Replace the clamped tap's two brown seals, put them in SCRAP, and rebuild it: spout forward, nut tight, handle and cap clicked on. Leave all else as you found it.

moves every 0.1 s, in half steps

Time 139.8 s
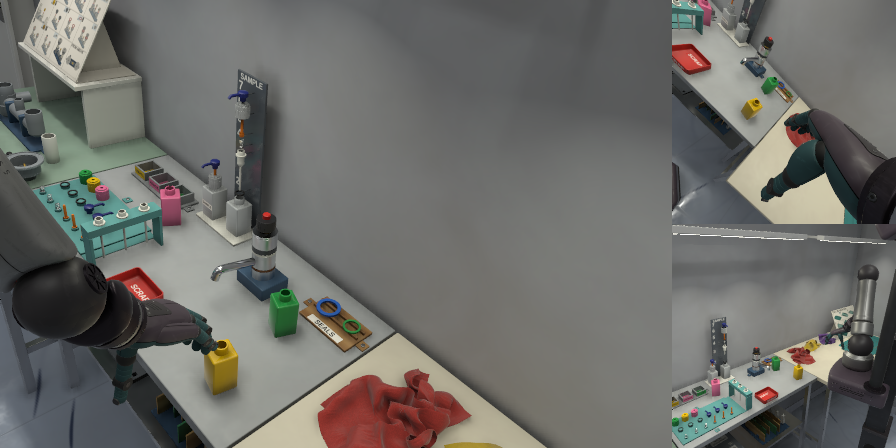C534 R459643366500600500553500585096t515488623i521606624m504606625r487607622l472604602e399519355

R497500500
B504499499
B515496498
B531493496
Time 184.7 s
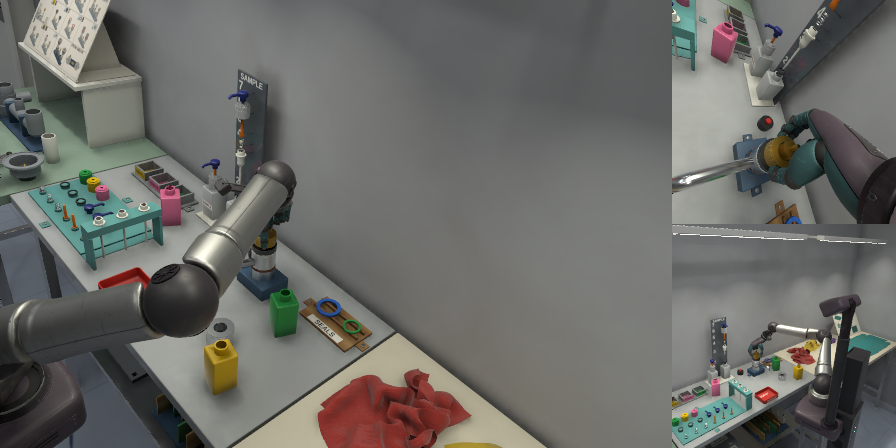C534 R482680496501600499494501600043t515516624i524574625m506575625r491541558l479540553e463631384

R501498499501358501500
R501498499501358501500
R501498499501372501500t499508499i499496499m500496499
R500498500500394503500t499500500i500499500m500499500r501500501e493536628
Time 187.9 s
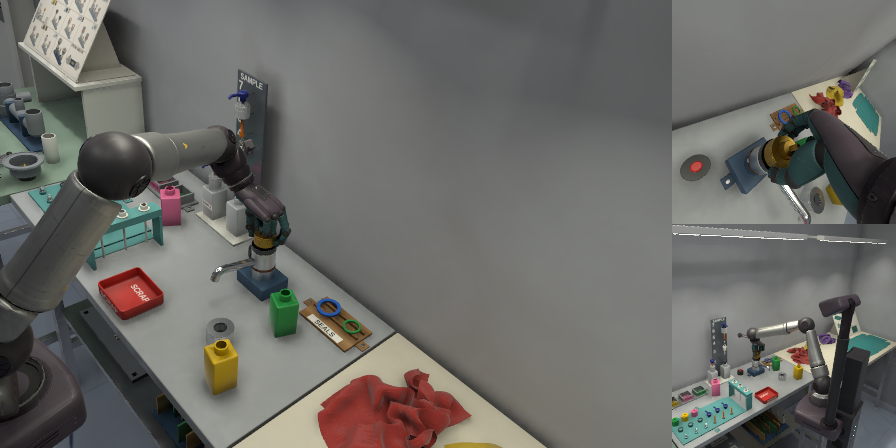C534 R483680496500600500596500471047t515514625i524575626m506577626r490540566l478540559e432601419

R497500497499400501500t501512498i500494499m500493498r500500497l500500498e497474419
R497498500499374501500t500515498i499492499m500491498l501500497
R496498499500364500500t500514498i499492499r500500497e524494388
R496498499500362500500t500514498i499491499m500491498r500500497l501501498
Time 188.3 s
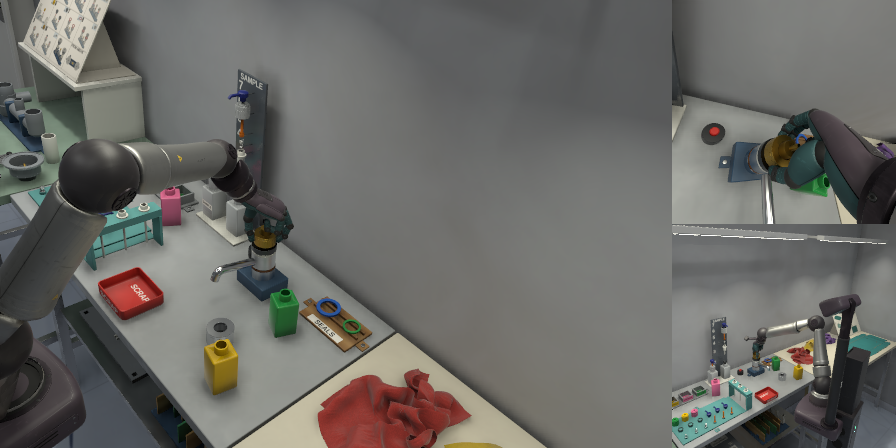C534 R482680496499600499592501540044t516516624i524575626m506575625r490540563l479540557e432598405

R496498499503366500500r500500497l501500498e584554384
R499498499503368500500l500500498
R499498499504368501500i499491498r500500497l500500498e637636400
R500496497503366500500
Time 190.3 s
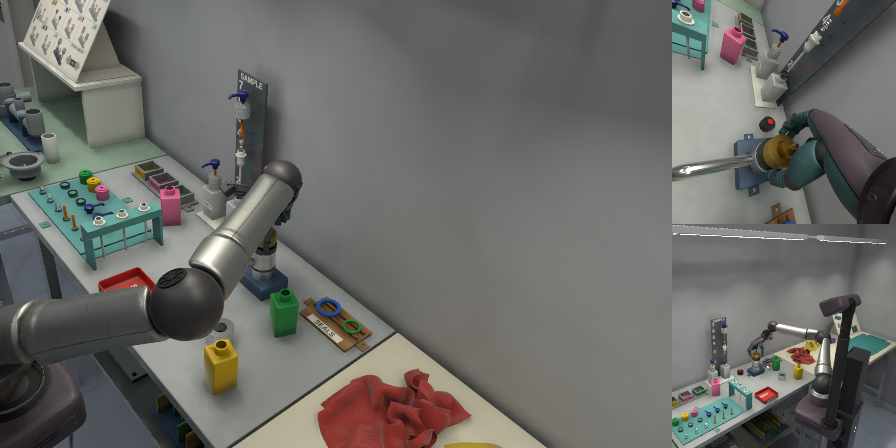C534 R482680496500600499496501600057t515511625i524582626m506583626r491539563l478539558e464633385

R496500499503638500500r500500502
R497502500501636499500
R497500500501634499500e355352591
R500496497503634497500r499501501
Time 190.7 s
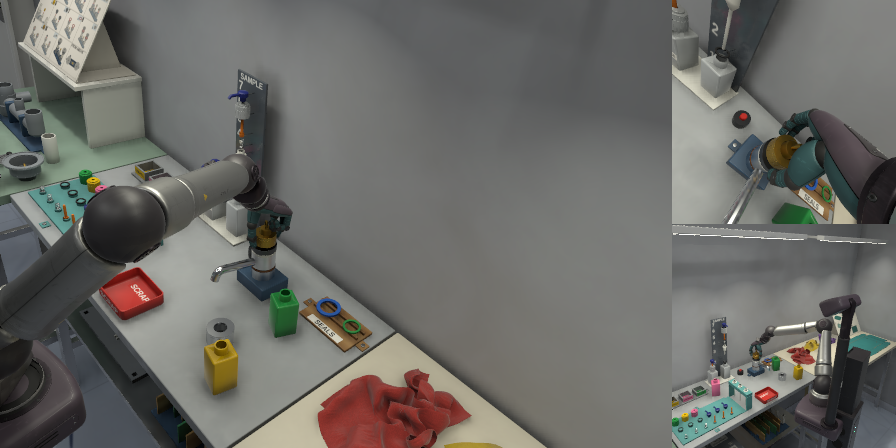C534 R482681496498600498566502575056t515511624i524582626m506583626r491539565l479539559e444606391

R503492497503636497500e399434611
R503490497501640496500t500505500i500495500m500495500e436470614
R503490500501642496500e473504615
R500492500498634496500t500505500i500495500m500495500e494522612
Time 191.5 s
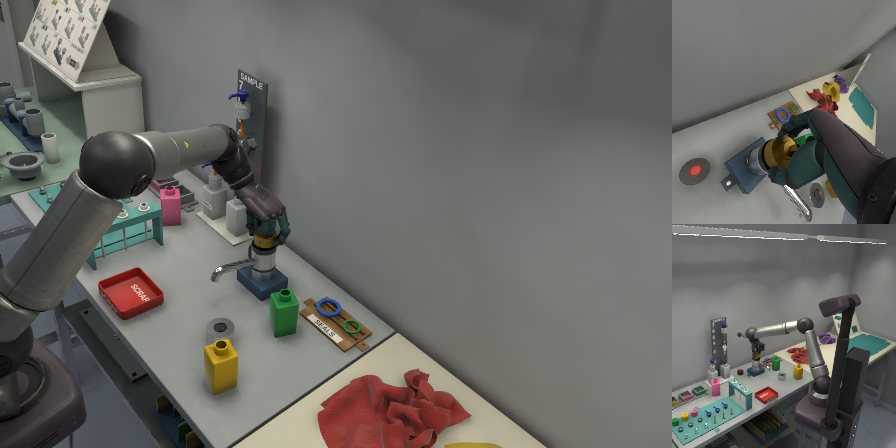C534 R483680496500600500594500465047t515514625i524576626m506577626r490540566l478539559e432602421

Rt501512499i499495499m500495498r500500497l501500498
Rt501515498i499493499m500492498
Ri499492499r500500497l501500497
Rt501513498i499491499m499490498r500500497
R499498499500484500500l501500498
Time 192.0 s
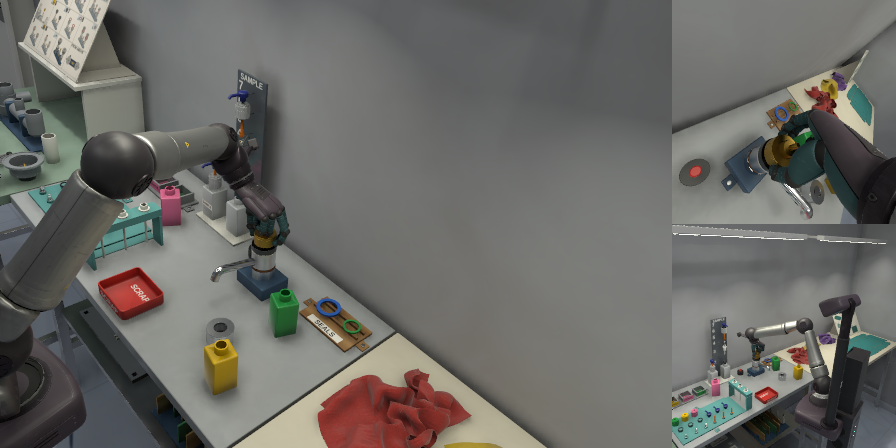C534 R482680496500600500593500463043t515518624i524576625m507577626r490540562l479540556e432602422

R499498499500464500500r500500497l500500498
R499498499500428500500t500514498l500500498
R499500499500396500500r500501497l500500498e493472414
R497500497500374500500
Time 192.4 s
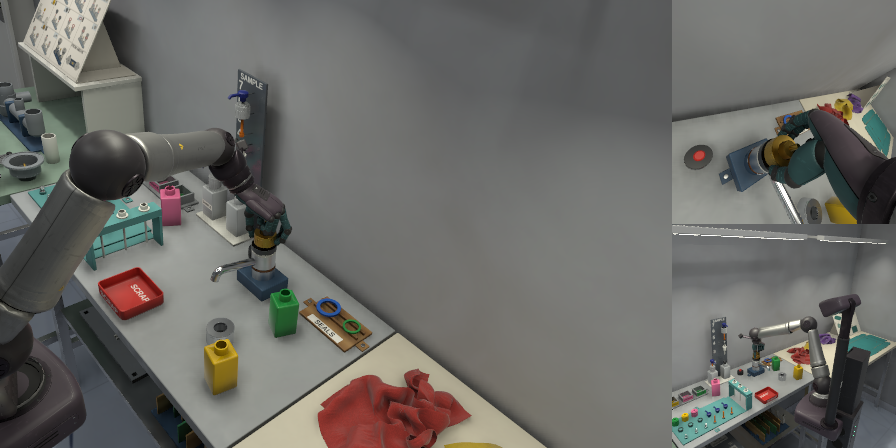C534 R482680496500600500599500486043t516517625i524575626m506576626r490540560l479540554e430599414

R497500497500364500500r500501498l500501498e523494387
R497500497500364500500
R497500497501368501500e585552386
R499500499503370500500m501492498r500501499l500501499
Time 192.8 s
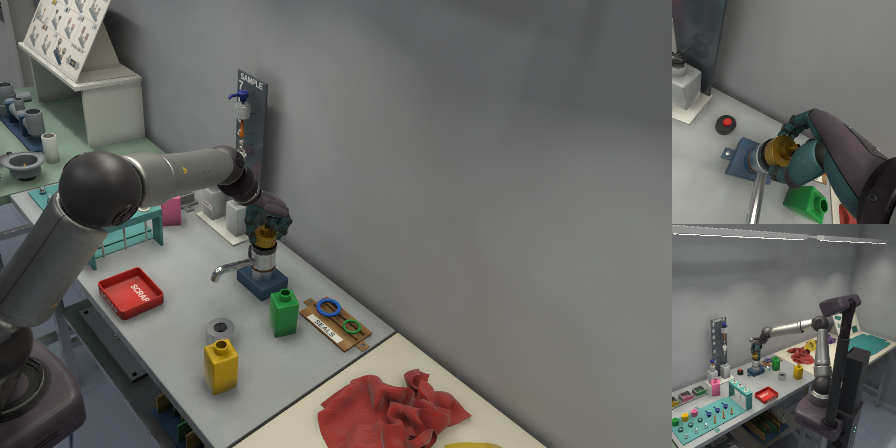C534 R482680496500600498576501565043t515517625i524575626m506576626r490541557l478541552e436600397

R500498497504370501500e640634399
R500498497504366501500
R503498497503364503500r500501499
R503498497501360501500e610674515
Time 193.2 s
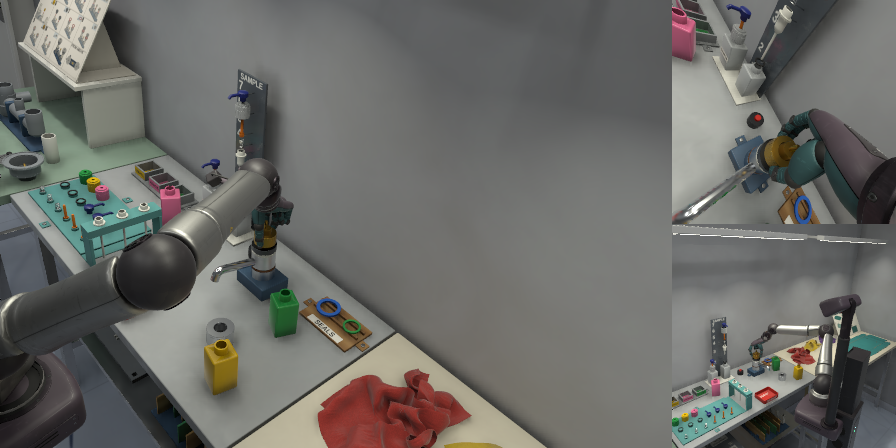C534 R482680496501600499513501599043t515516625i524574626m507576625r490542556l478541551e458622384

R501498499501360501500
R500498497501358501500
R499500499500358503500t497515497r499501500e532590636
R499500499500370503500t498508499i499496499m500497499
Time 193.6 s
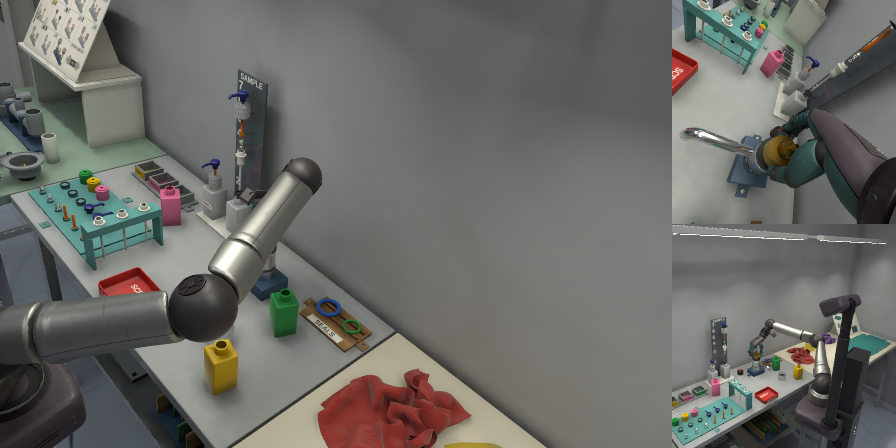C534 R482679496502600500439501580043t517517625i524575626m507575625r490543556l478541551e469643395

R499500499499394504500t500499500i500499500m500499500r500499500
Rt500497500i500502500m500502500r501499500
R499500499499488501500t499495500i500503500m500504500
R498500496497542500500t498494500i500507500m500507500r500499502l500500501
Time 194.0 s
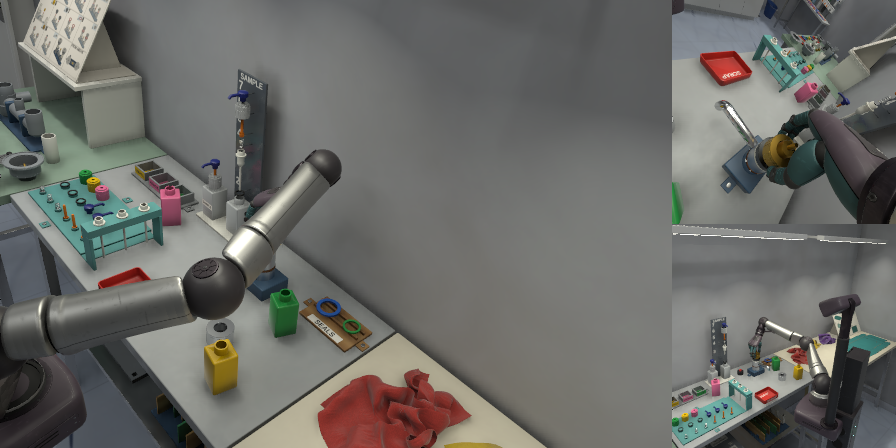C534 R482680496500600501411500546049t517513625i524577626m507577626r491542556l478541551e469647410

R498498496497588500500t498497500i499506500m500505500r500497503l500499504e505478401
R498498496500618500500r500499506l500499503
R497498497501634501500t499501500i500501500l501498505e479436369
R496498499503640500500r500500503l500500503
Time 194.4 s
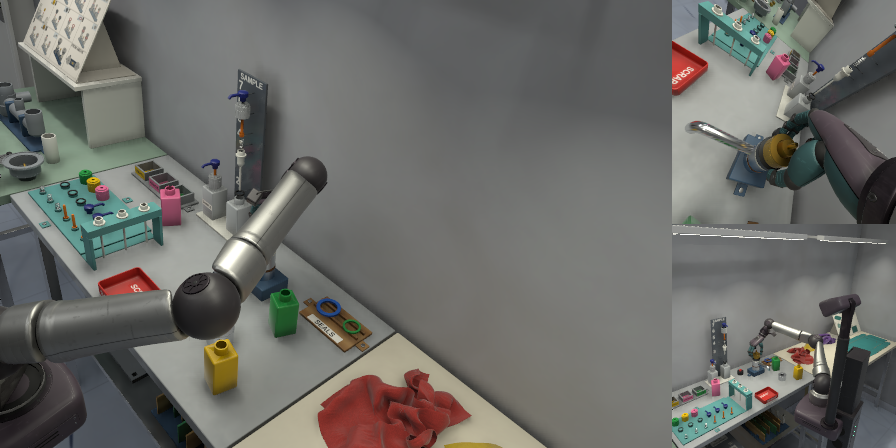C534 R483679496501600499449501586057t516510625i524583626m507582626r491540562l478540555e468641393

R494498500501640501500i500499500r500500502e431372421
R494500500503640500500r499500502l500500502
R496502499503638500500r499500503l501499502e379332510
R496502499503636500500l501500501
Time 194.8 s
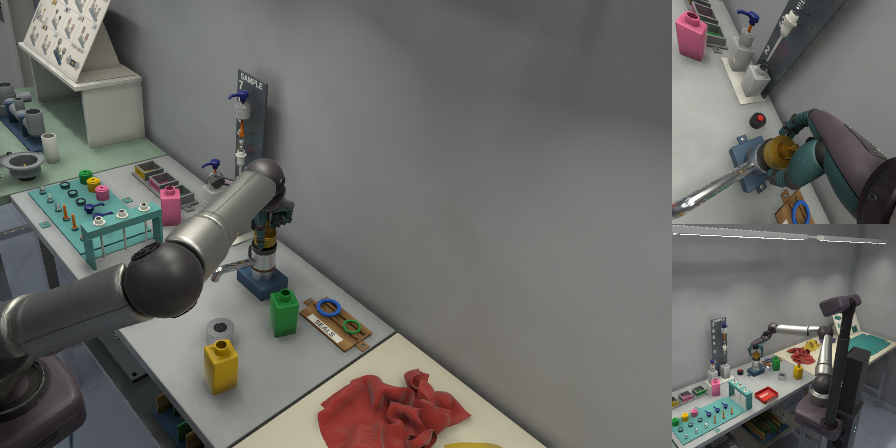C534 R482680496500600498525502597056t515511625i524582626m507582626r490540564l478540558e455618384

R499500499503634500500r500500502l501500501
R501496499501634499500e369392608
R501492499501636496500l500499501
R501490499501640496500t500504500i500496500m499495500e439472614
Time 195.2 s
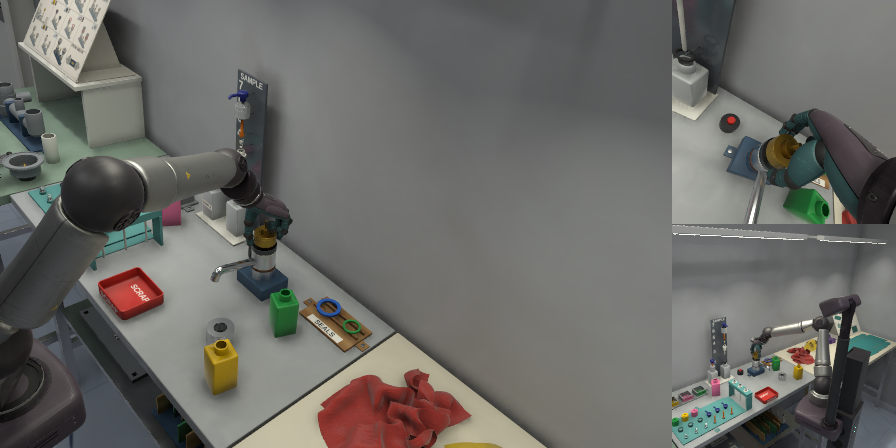C534 R482681496498600499584502554056t515511625i524582626m507582626r490540566l479539559e434599400

R501490499501642496500e471502614
R501494499500632497500t500504500i500495500m500495500e497524609
R499498499498610496500t499504500i500495500m500494500
R497498500497580497500t499504500i500494500m500494500
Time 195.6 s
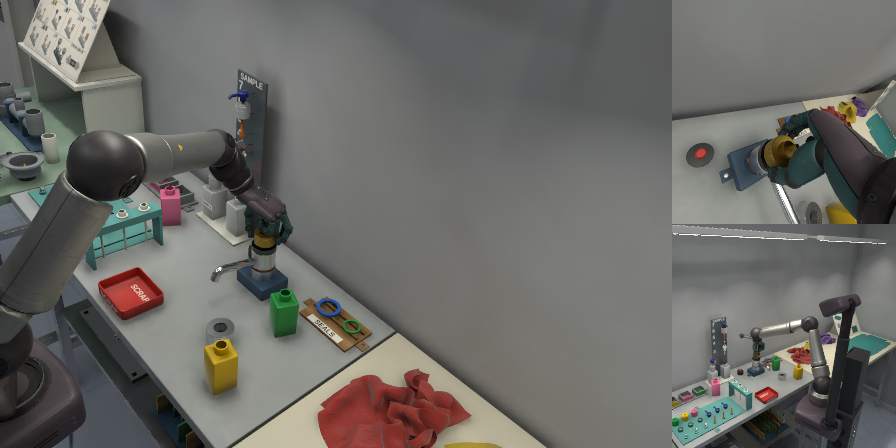C534 R483680496499600501599501483047t515515625i524577626m506577626r490540566l478539560e430600416

R496498499499548499500t500499500i500494500m500499500
Rt501502499i500498499m500497498
Rt501508499i499496499m500494498r500500498l501500498
Rt501514498i499493499m500492498r500500497
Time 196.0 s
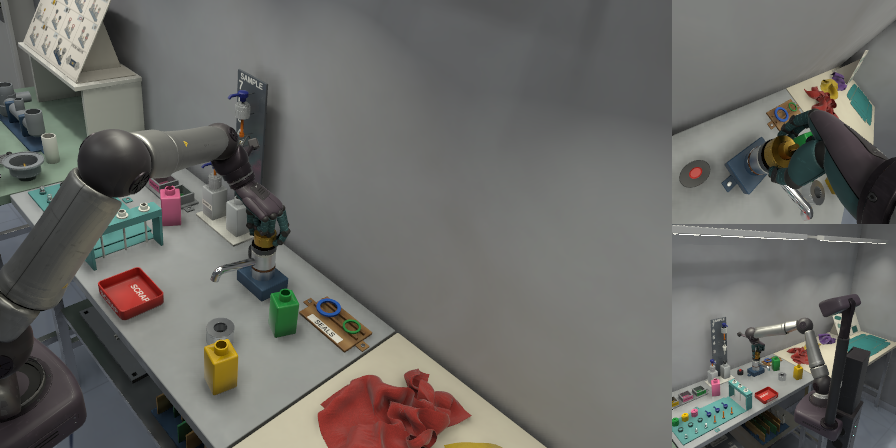C534 R482679496500600501593500463045t515516624i524575626m506576625r490540566l479539560e431602422

Rt501514498i499492499m500491498l501500497
R497500497499498501500t501515497i499490498m500490497r500500497
R497500497499482501500t501518497i498489498m500488497r500500497l501500497
R497498500499462501500r500500497
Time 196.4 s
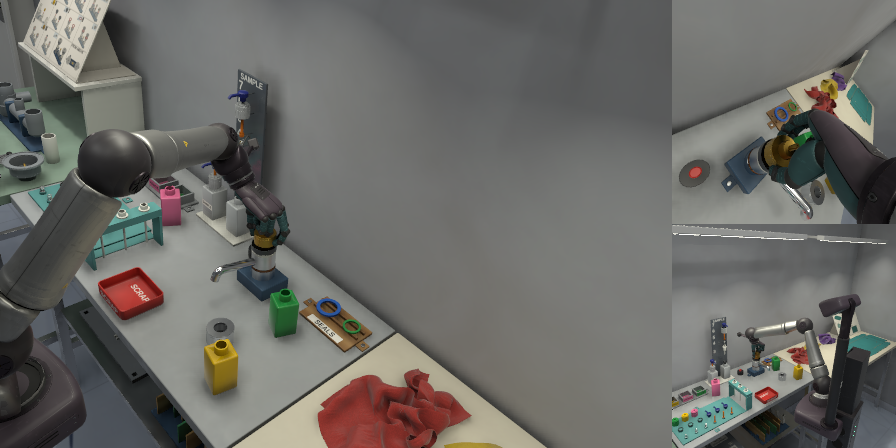C534 R482680496500600500593500464043t515517624i524574626m506576625r490540562l479539556e431602422

R497498500499428501500r500500497l500500498e496476441
R497498500500396500500i499489498r500501497l500500498
R496498499500372500500l500500498e504476394
R496498499500362500500
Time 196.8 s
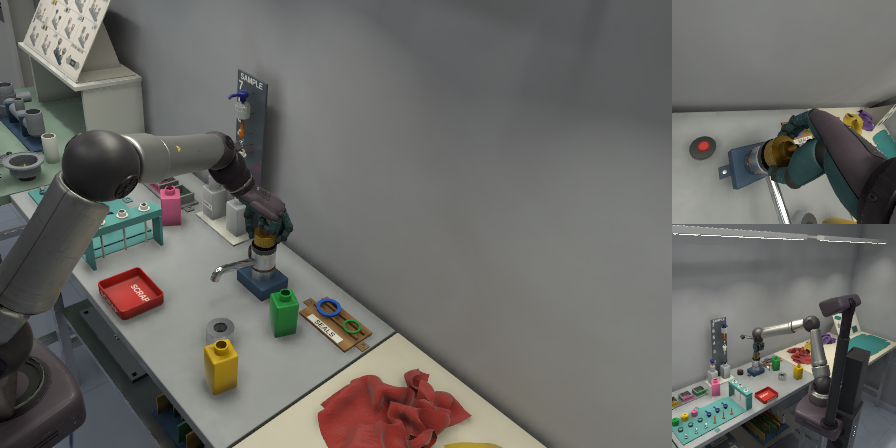C534 R482679496499600500599501512043t516517624i524574626m506575625r490540559l479539553e430598410

R496498499500360500500t500519496r500501498l500501498e551518385
R496498499501362501500
R497498497503364500500e622596384
R500496497503366500500r499501499l500501499
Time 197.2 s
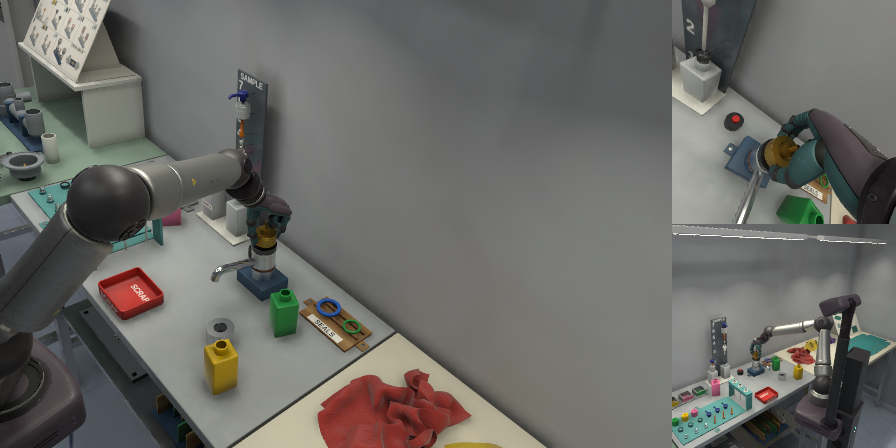C534 R482679496500600498563502578043t514517624i524574625m506576625r490541557l479540552e441603392

R500494497504364501500
R500494497503362503500e633680471
R500494497503360503500i499491498r500502499l500501500
R500494497501360501500
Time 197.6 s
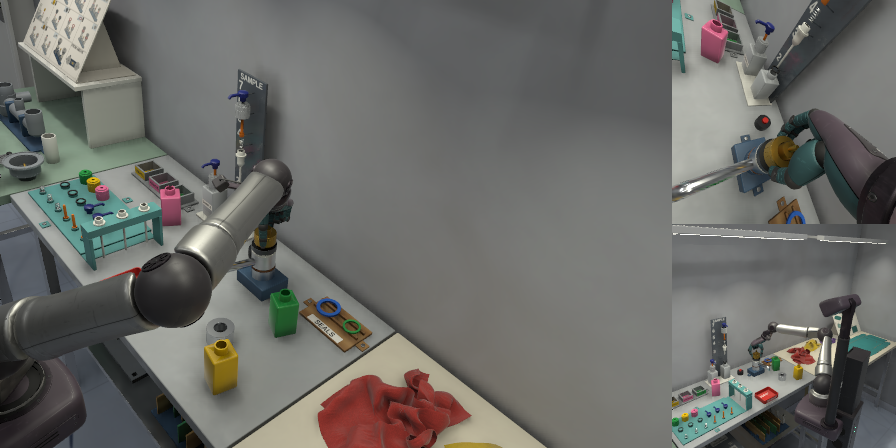C534 R482679496500600499492501600043t516516624i524573625m507575625r490542556l478541551e462629385

R500494497501358501500e553614603
R499494499501358501500
R499494499500374503500
R499494499500396503500
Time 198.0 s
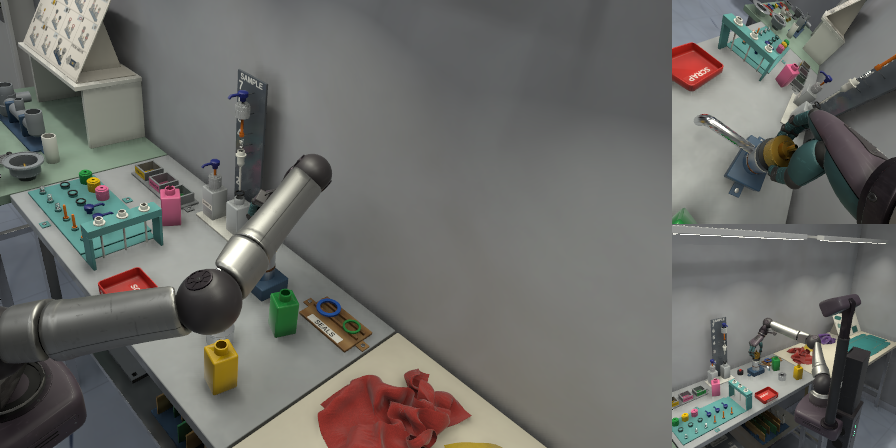C534 R482679496501600500424500565043t516516624i525574625m507575625r490543556l478542551e469645402

R499496499499430501500t498519496i498490498m499490497
hold
hold
hold
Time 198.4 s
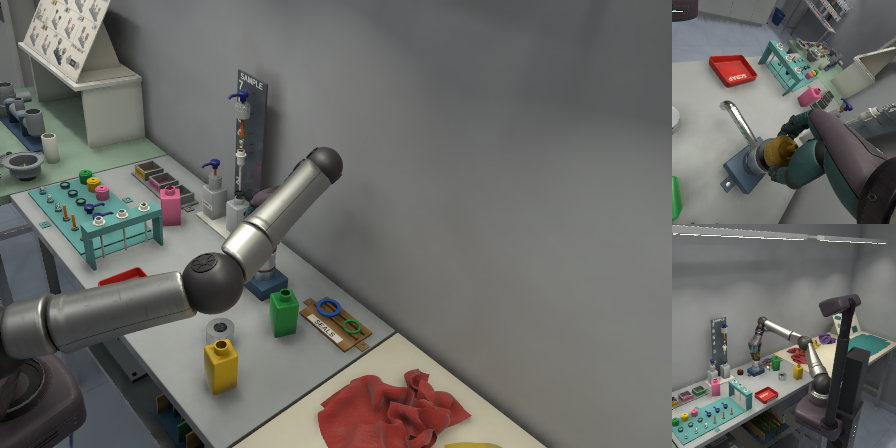C534 R482679496500600500408500540043t516517624i524574625m506575625r490543556l478542551e468647413

hold
R500494500
R500484500
R500468500
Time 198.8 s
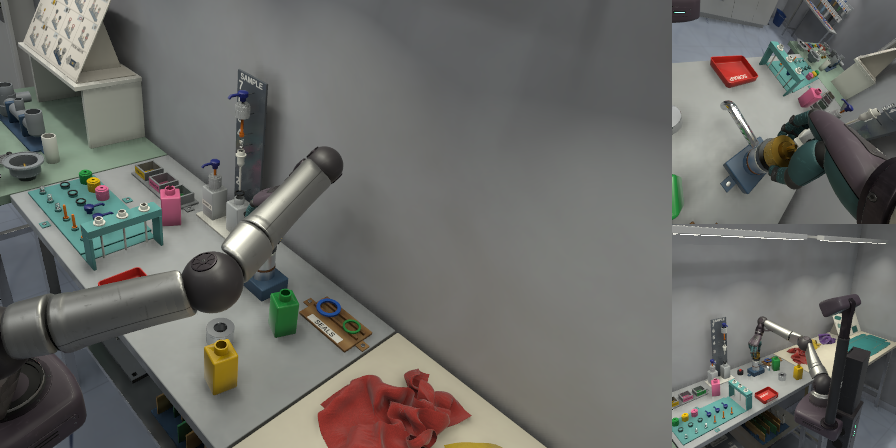C534 R482678496500600500408500539043t516517624i524574625m506575625r490543556l478542551e468647413

R499448501e488484519
R497432500
R497422500
R494422500500502500500
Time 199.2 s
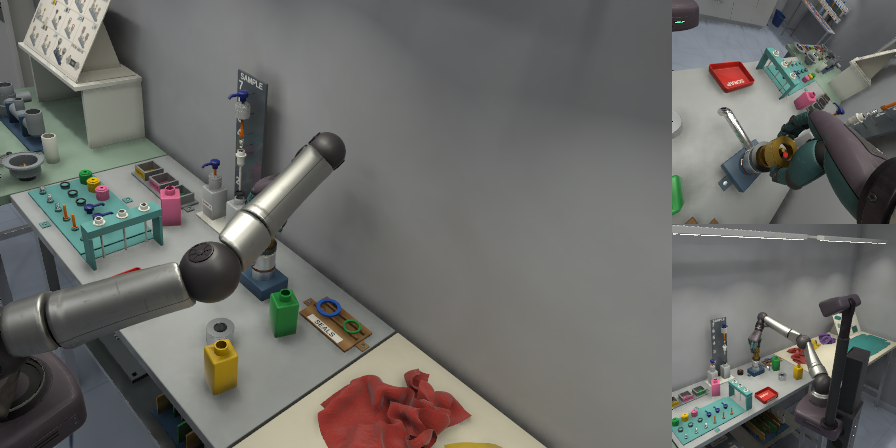C534 R482671496500600500408500540043t514516624i524573625m506575625r490543556l478542551e466643417

R478434507500510500500
R456454517500522500500
R429484528500534500500
R409510537500544500500e512490436
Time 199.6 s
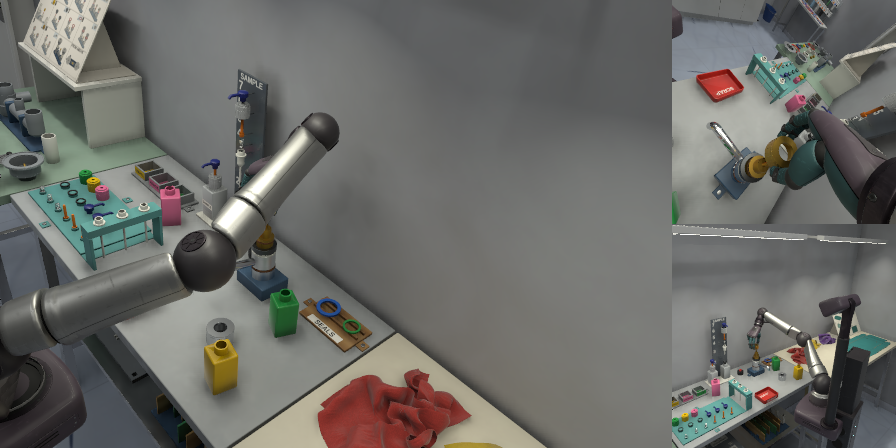C534 R477661499500600500412500548043t513516624i524573625m506575625r490543556l478542551e464638415

R398532540500548500500e512494433
R393544542500550500500e508494437
R396554542500552500500
R400560540503552500500
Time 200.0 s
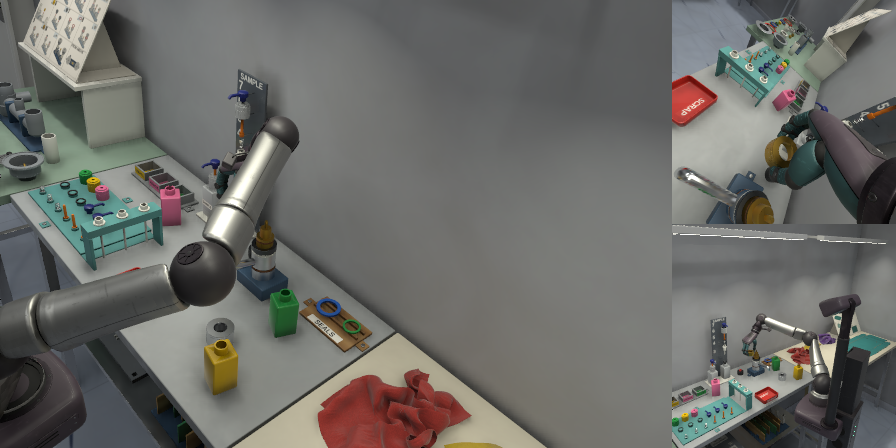C534 R461667505500600499428501570043t513516624i524573625m506575625r490543556l478542551e465636405

R405568538503552500500
R409574537503552500500
R413580535501552501500
R417586533501550501500e475456507
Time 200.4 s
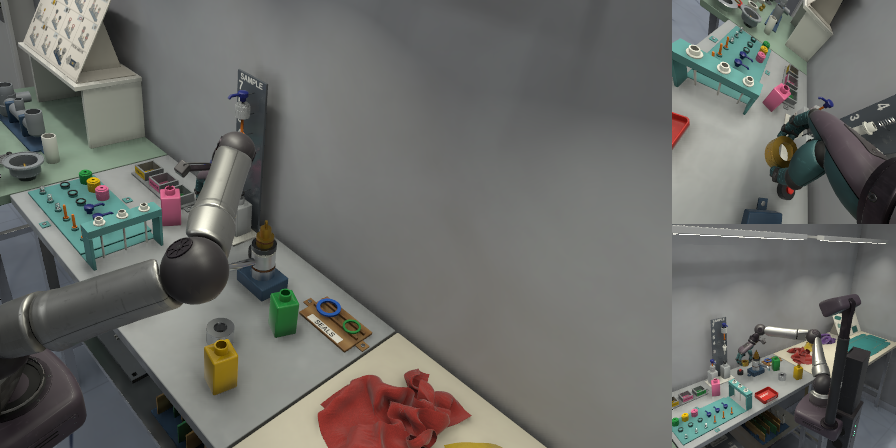C534 R448677511500600499448501586043t513516624i524573625m506575625r490543556l478542551e463630401

R425592530501550501500e469450520
R434598527503550500500e458442532
R445606520501552499500e446434546
R458608514501550499500e437432559
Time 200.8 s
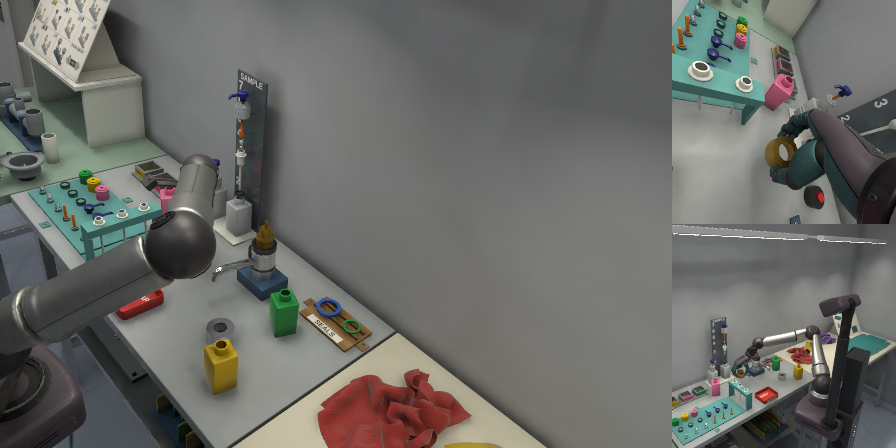C534 R435695517500600499478501598043t513516624i524573625m506575625r490543556l478542551e457622406

R475598507500538500500t502519497e443446559
R487580502503524500500e458466551
R496558499503512500500
R499538499t502515498i499493499m500492498
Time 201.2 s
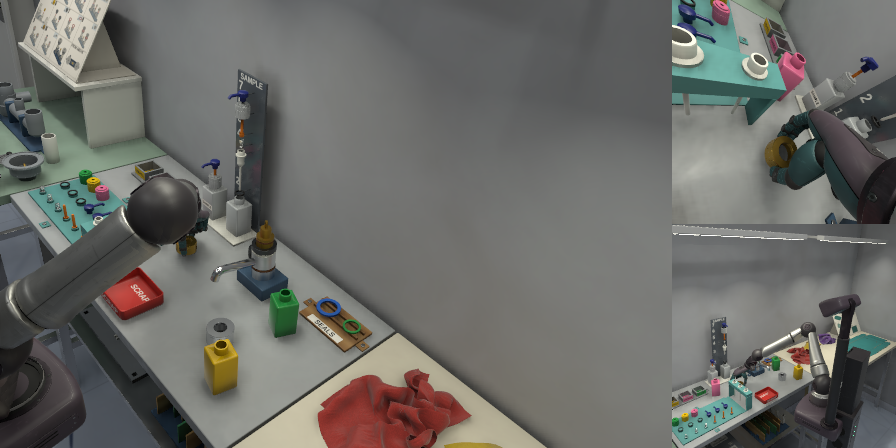C534 R432709518500600500496500600043t513516624i524573625m506575625r490543556l478542551e449615414

R500520497500502500500t500505500i500498500m500497500
Rt500499500i500501500m500501500
Rt500497500i500503500m500503500
Rt500496500i500505500m500505500
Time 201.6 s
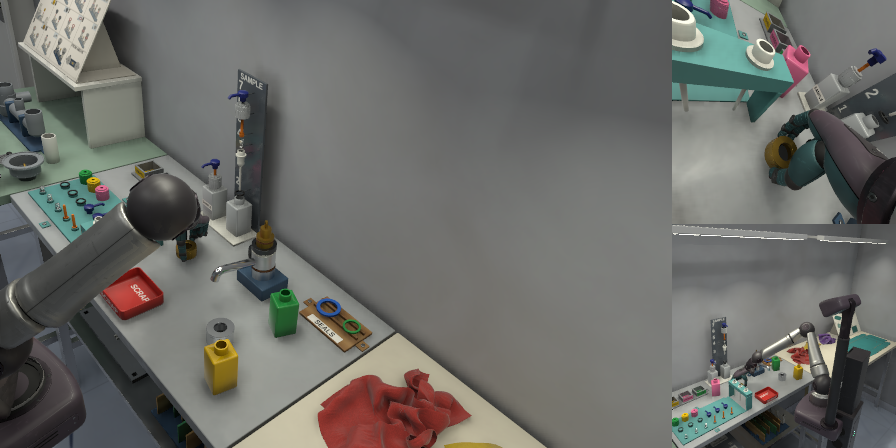C534 R432712518500600500497500600048t514513624i524576625m506577626r490543556l478542551e449615416

Rt501494500i500509500m500508500r500498504l501498502
Rt501497500m500506500r500499503l500499503
Ri500504500r500498507l501498506
Rm501500500r500499504
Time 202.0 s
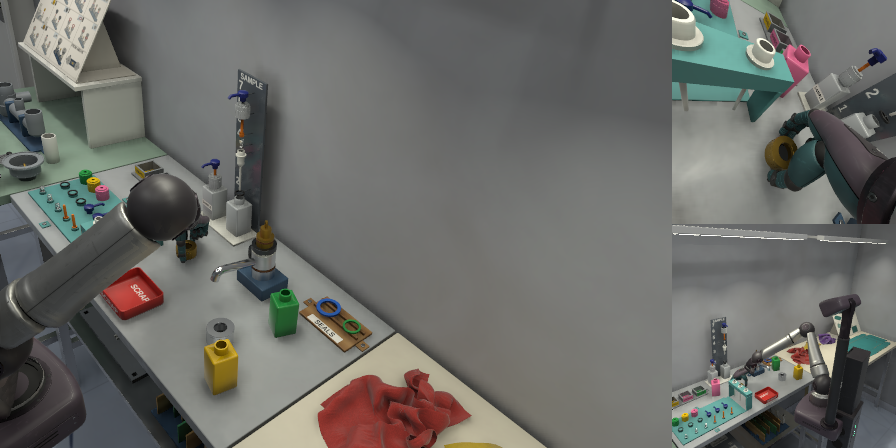C534 R432712518500600500497500600059t514510624i524583625m506584626r490541561l478540555e449615416

Rl500500502
Rr500500502l500500502
Rr500500502
Rr500500502l501499503
Rr500500502
hold
Rr500499501
hold
hold
R500498497
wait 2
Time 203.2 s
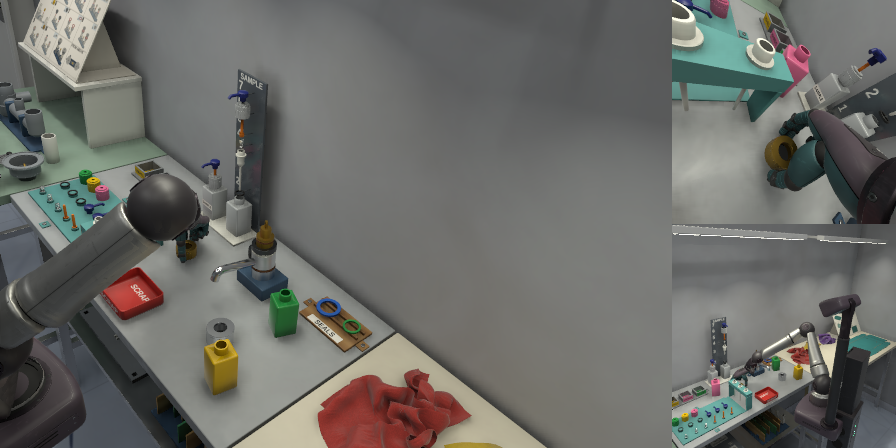C534 R432712518500600500497500600058t515510624i524583625m507583626r490540566l479539560e449615416

R500486497
R500472497t500506500i500495500m500495500
R501450499t500511500
R501430499t500505500i500495500m500494500
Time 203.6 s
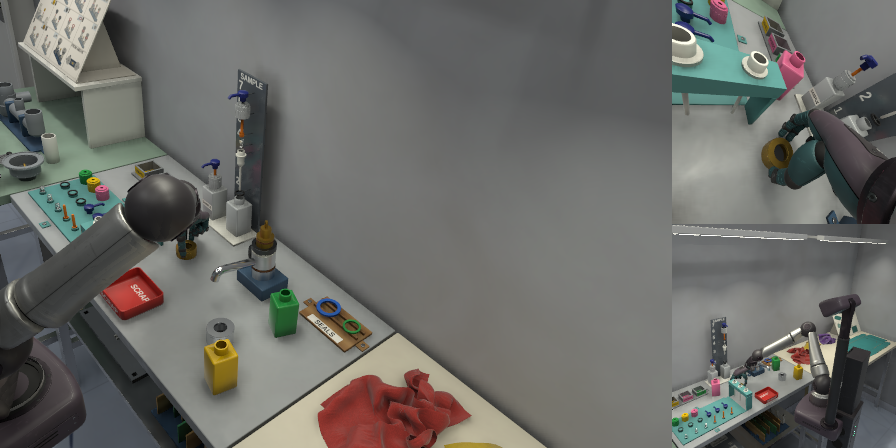C534 R432709518500600500496500600050t515515624i524580625m507580626r490540566l479539560e449614414

R505408497500504500500t500504500i500495500m500494500
R515394492500510500500t500499500i500499500m500499500e486472456
R533386484500514500500t501507499i499497499m500497499r500500499l500501499e484472446
R551384476500518500500t500503500i500497500m500498500r500500501l500501500e484474440
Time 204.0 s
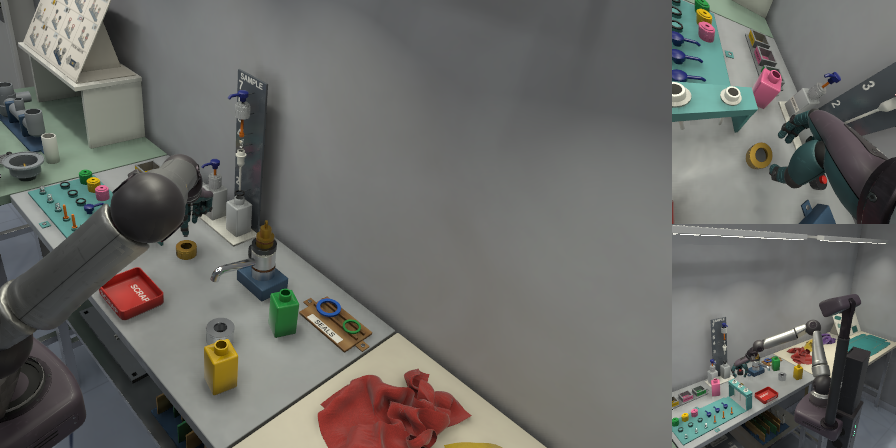C534 R435691516500600500502500600040t515520624i524575625m507575625r490540565l479539559e447610407

R570388466500518500500t501507499i499495500m500495499r500500499l500500499e488480436
R583394461500518500500t500499500i500499500m500499500r500500501l500500501e491484438
R595404456500518500500e496490441
R601414453500520500500e497496446
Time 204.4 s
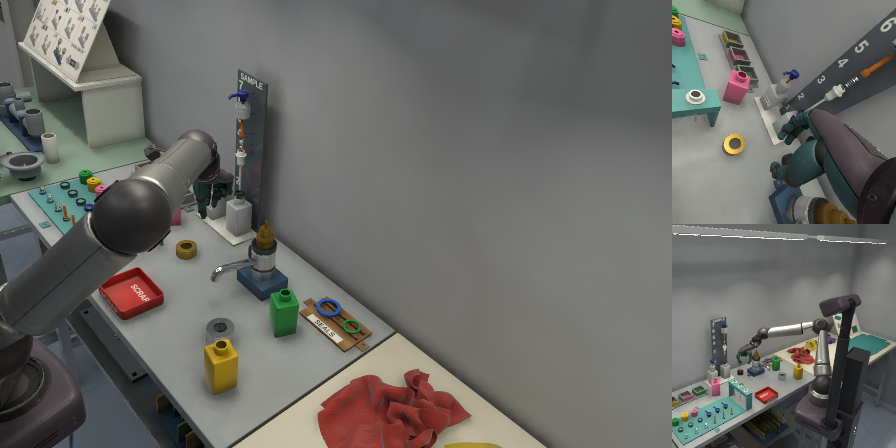C534 R446675511500600500511500599036t515521624i523573625m507573625r490540566l478539560e445607397

R609424450500520500500
R612432449500520500500
R616442448500518500500
R617454446500518500500
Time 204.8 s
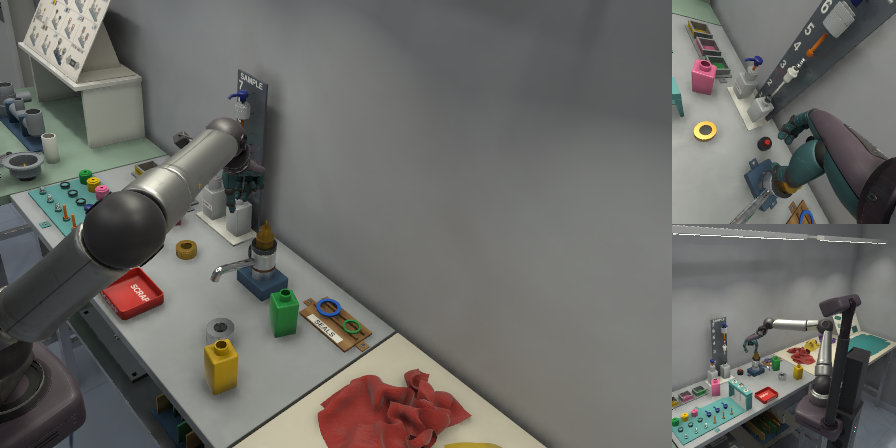C534 R467663503500600500523500597038t515520624i524574625m507573625r490540566l478539560e445607389

R608472451500516500500e514516475
R592492456500514500500e517518481
R561524471500510500500e518518486
R534550482499506499500e515514492
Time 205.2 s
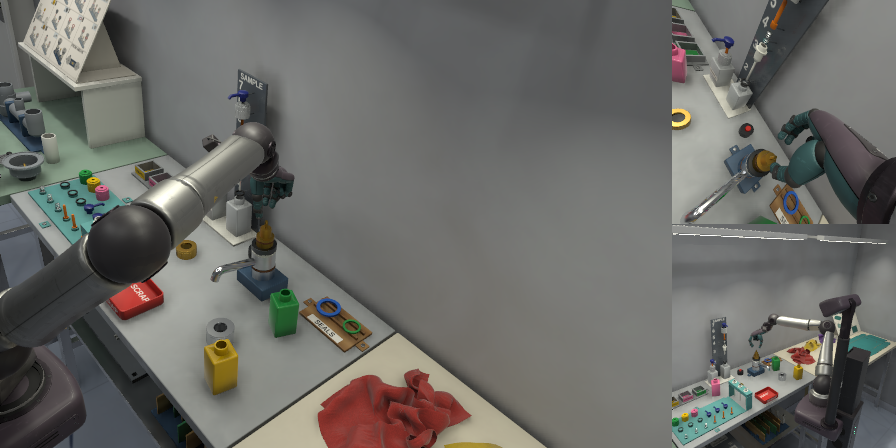C534 R481661496500600500530500595038t515520624i524574625m507573625r490540566l478539560e447609385

R512566492e514514496
R501566496t500504500i500496500m500495500e513512501
R499558499e510512501
R497546500m500495500e509510502
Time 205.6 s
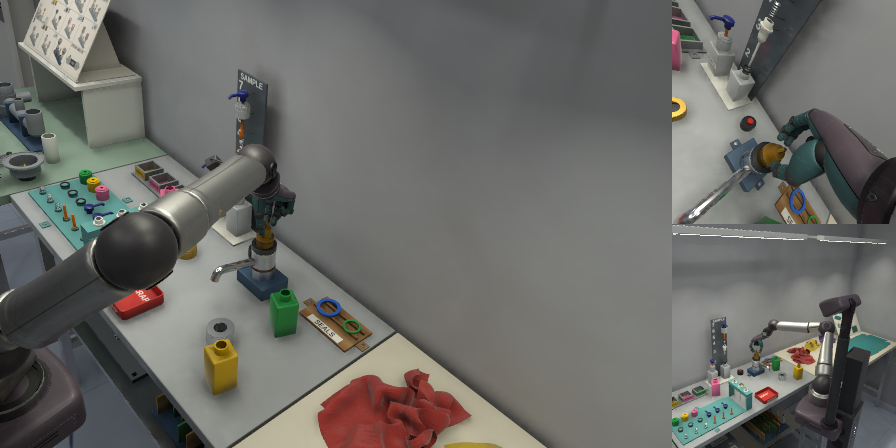C534 R482673496500600500531500595031t515523624i524570625m507569625r490540566l478539560e449612385

R497528500t500503500i500496500m500495500
Rt500503500m500495500
Ri500496500m500495500
Rt500503500i500496500m500495500
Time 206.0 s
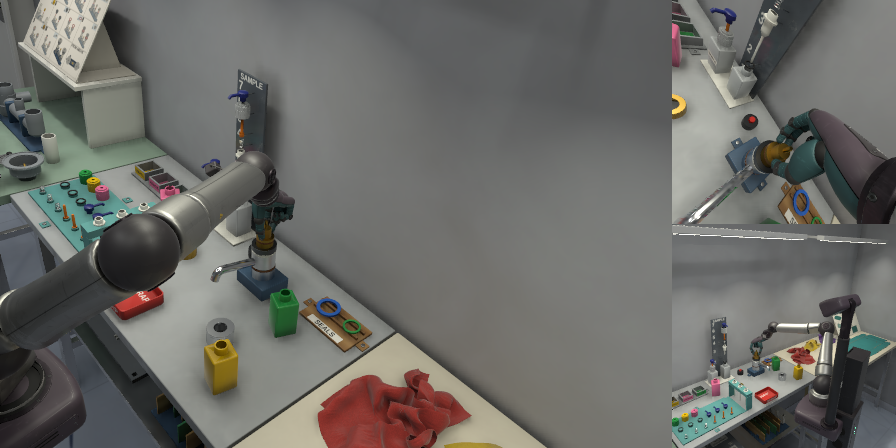C534 R482676496500600500531500595024t515526624i524566625m507564625r490540566l478539560e450612385

Rt500503500i500496500m499500500
Rt500499500i500496500
Ri500496500
Ri500498500
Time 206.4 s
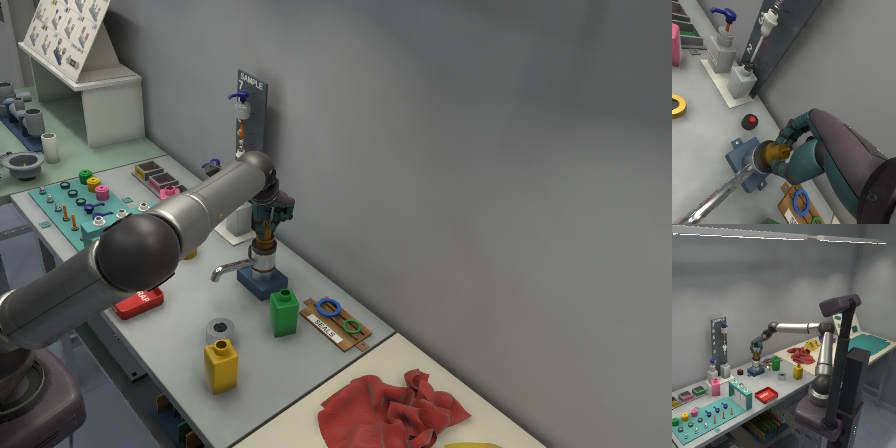C534 R482676496500600500531500595023t515526624i524563625m506564625r490540566l478539560e450612385

Rt500509498i499497499m500495498r500500499l501500499
Rt501516496i499495498m500493497r500500497l501500497
Rt501512497i499496498m500495498
Rt501513497i499494498m500494498r500500497l501500497
Rt501516496i499492497m500492497r500500497l501500497
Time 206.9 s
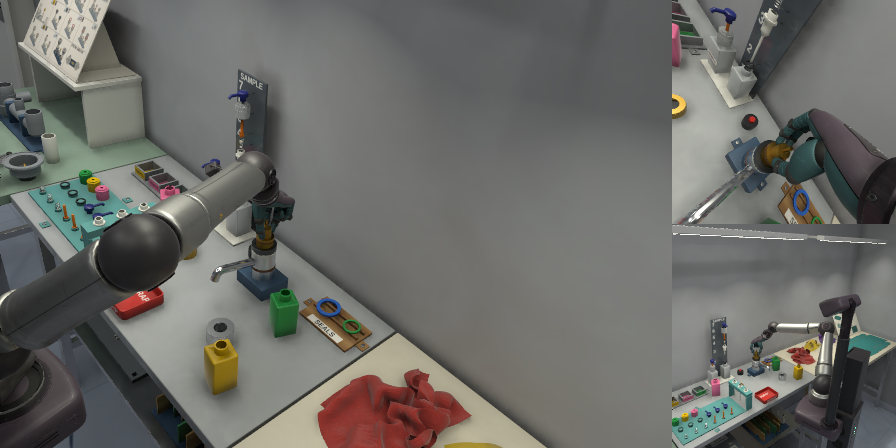C534 R482676496500600500531500595019t515528624i523562625m506562625r490540563l479539557e450612385

Rr500500497
Rt501517495i499491497m500491497r500500497l500500498
Rt501518495r500500497l500500498
hold
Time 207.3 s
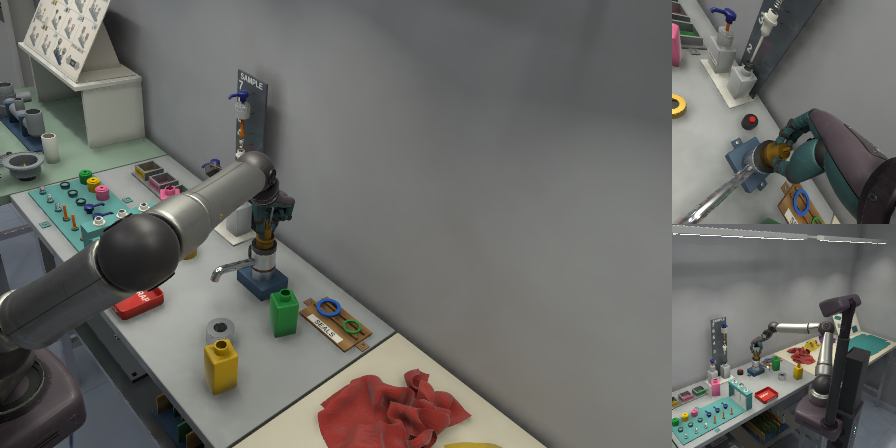C534 R482676496500600500531500595018t515529624i524562625m506562625r490540560l479539554e450612385

Rr500501498l500501498
hold
hold
R499486499m500491496r499501499l500501499
R499472499
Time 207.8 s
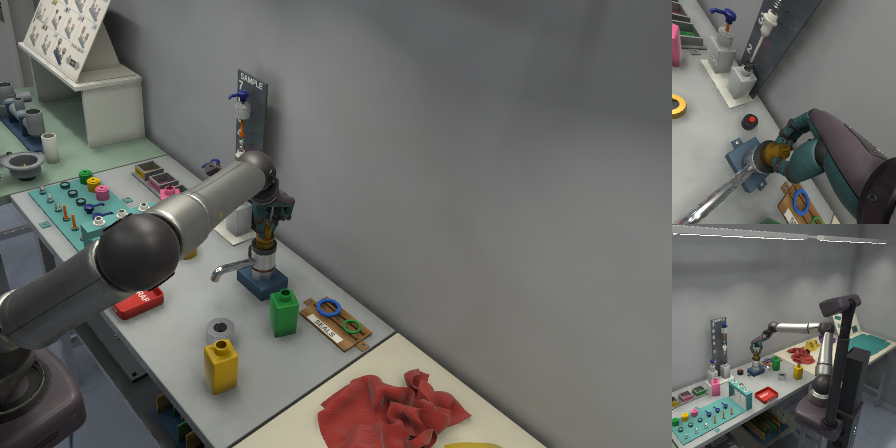C534 R482675496500600500531500595018t515529624i524562625m506562625r490541557l479541552e450612385

R499450499
R496436499500498500500r500501499l500501499
R479438503500494500500t502519494i498491497m499490496
R459452507500490500500t502522493i498489497m499489495r500501499
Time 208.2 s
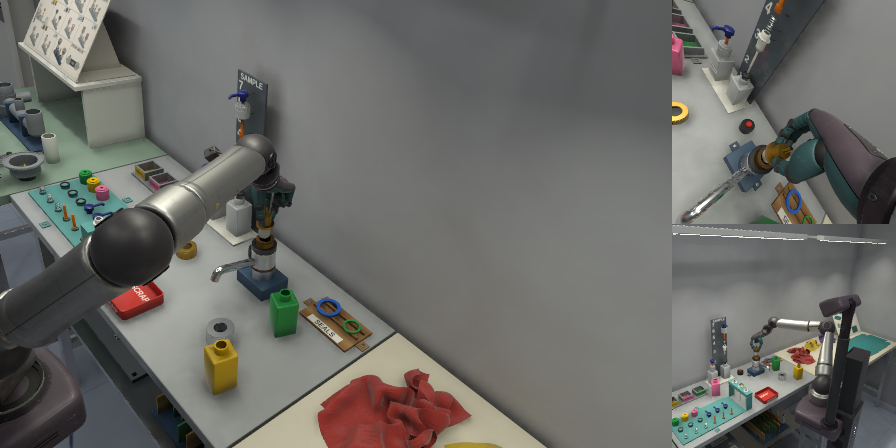C534 R482667496500600500530500595018t515529624i524562625m506562625r490542556l478542551e448610385

R430486513500486500500t502524492m500488495r500502499e491492498
R408520517500480500500i498487496
R395556519500476500500m500487495
R395580519500474500500
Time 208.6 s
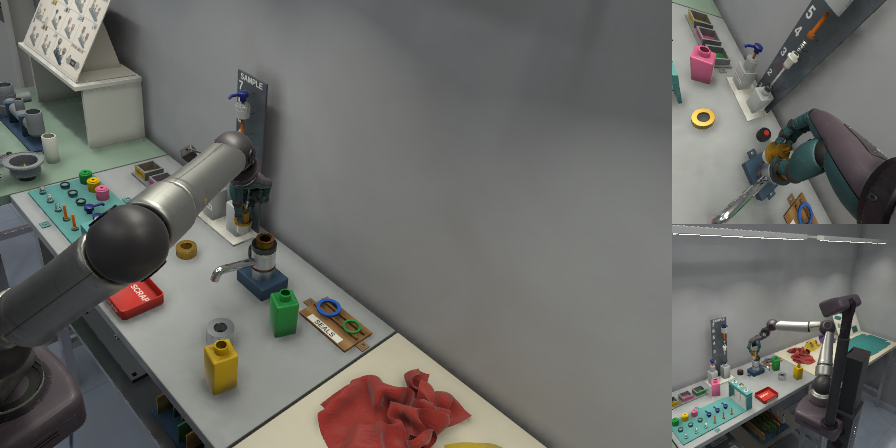C534 R467670499500600500519500598018t515529624i524561625m506562625r490543556l478542551e447609385

R405600517501474501500
R417614515501474501500e530526521
R435622510501476501500e540538525
R451622507500476500500
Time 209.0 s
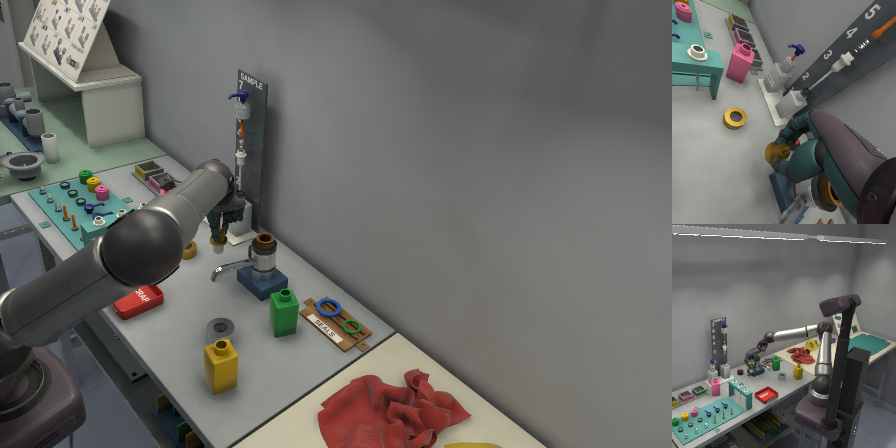C534 R454688501500600500505500600018t515529624i524561625m506561625r490543556l478542551e450612388

R470606503500480500500
R483584501500486500500
R493556499
R497536497t502519494i499491497m500491496
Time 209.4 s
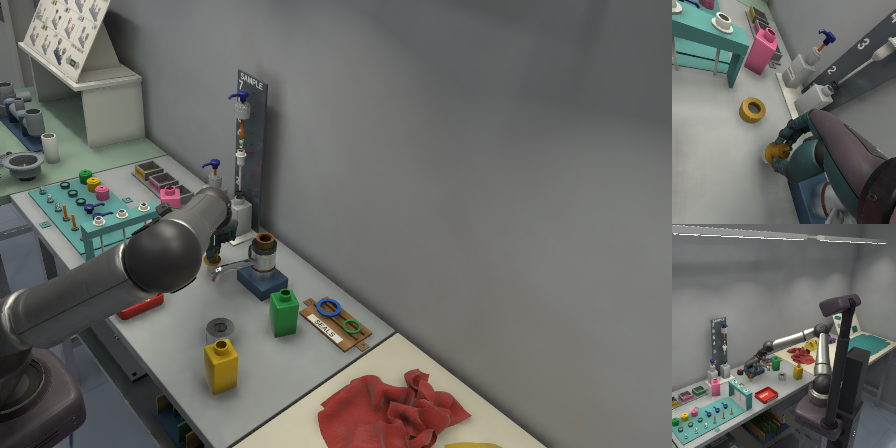C534 R451702502500600500497500600018t515529624i524561625m506561625r490543556l478542551e455618392

R500518497t500507499i500497499m500497499
Rt500499500i500501500m500501500
Rt500497500i499503500m500503500
Rt500495500i499505500m500505500
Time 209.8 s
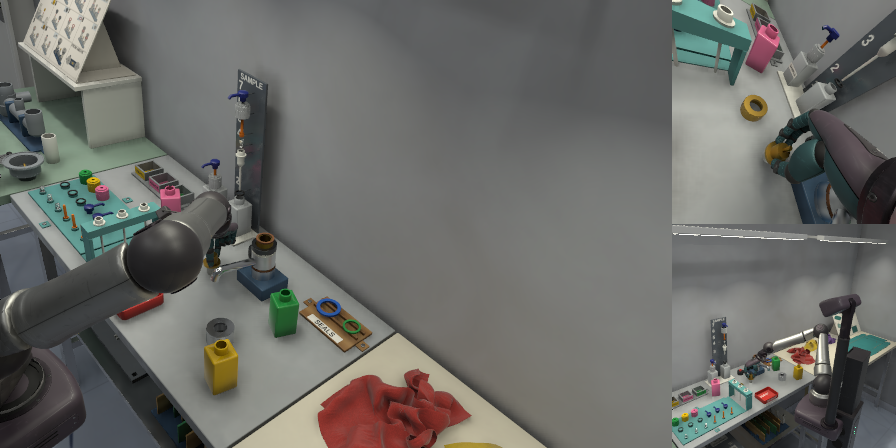C534 R451704502500600500497500600023t515526624i524564625m506564625r490543556l478542551e456619392

Rt500492500i499510500m500510500r500498504l501498503
Rt500496500i500510500m500509500r500499503l501497504
Ri500506500m500507500r500498507l500499504
Ri500501500m500502500r500499504l500499502
